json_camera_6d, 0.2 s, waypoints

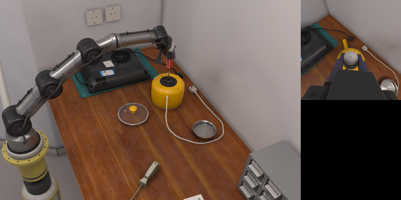R 88 -205 1543, 21 21 96, 90 33 -27, 33. Camera 1934, 3 -73 -69
{"arm": {"position": [0.088, -0.205, 1.543], "rotation": [0.375, -0.919, 0.120, 0.904, 0.333, -0.269], "gripper": 0.033}}

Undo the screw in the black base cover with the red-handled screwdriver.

{"arm": {"position": [0.087, -0.203, 1.546], "rotation": [0.190, -0.965, 0.182, 0.978, 0.170, -0.119], "gripper": 0.000}}
